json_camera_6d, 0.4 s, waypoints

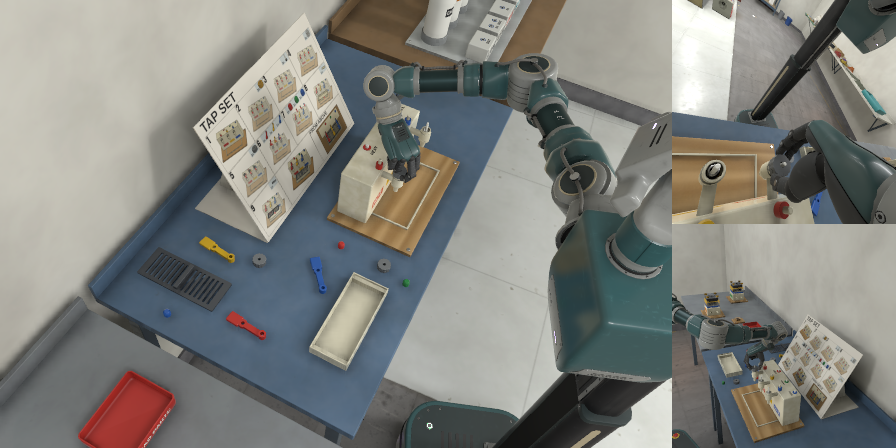R 157 -132 1426, -6 59 80, 54 69 -47, 26, tips 15 26 124, 24 66 126, 6 67 125, -10 43 56, -22 42 51. Base. Camera 2042, 7 -59 -80
{"arm": {"position": [0.157, -0.132, 1.426], "rotation": [0.837, -0.406, 0.366, 0.543, 0.694, -0.473], "gripper": 0.026, "thumb": [0.015, 0.026, 0.124], "index": [0.024, 0.066, 0.126], "middle": [0.006, 0.067, 0.125], "ring": [-0.010, 0.043, 0.056], "little": [-0.022, 0.042, 0.051]}, "base": [0.000, 0.000, 0.000]}

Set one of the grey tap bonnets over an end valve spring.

{"arm": {"position": [0.157, -0.129, 1.429], "rotation": [0.957, -0.194, 0.216, 0.284, 0.784, -0.553], "gripper": 0.011, "thumb": [0.016, 0.040, 0.120], "index": [0.022, 0.058, 0.124], "middle": [0.006, 0.061, 0.123], "ring": [-0.011, 0.043, 0.056], "little": [-0.021, 0.042, 0.051]}, "base": [0.000, 0.000, 0.000]}
